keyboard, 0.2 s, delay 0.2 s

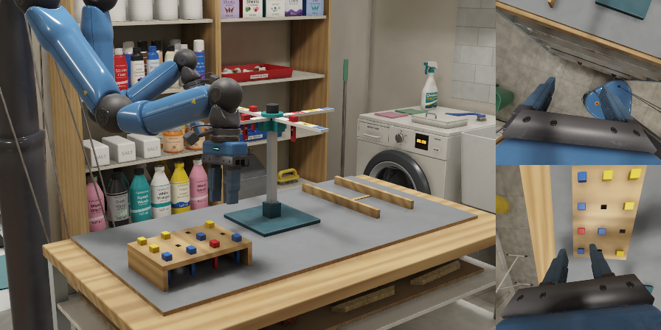R -55 436 1373, -2 99 -17, -74 10 67, 42. L -124 416 2038, 33 92 -21, -71 9 -70, 84. Base. Camera 612, 0 26 97, 100 0 0

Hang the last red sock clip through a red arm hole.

R> a5 f21 s4 i2 e3
